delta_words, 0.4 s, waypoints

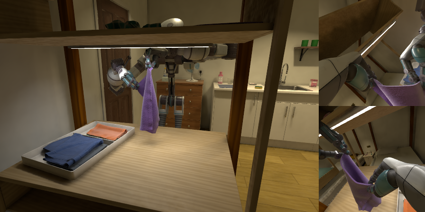R -149 190 1182, 73 66 -15, -20 0 -98, 0, tips 22 46 154, 29 66 155, 5 61 155. L -64 61 1113, -26 77 -58, 65 59 49, 0, tips 21 -46 154, 31 -61 155, 6 -59 154. Base. Camera 1383, 0 27 96, 100 0 0

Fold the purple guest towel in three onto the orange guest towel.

R left 28 up 30 away 10 tipaway 1 cw 1 tipleft 13t503535485i500477489m502489494 L away 8 tipaway 6 ccw 6 tipright 4t505466485i497523490m500508496 B500500500
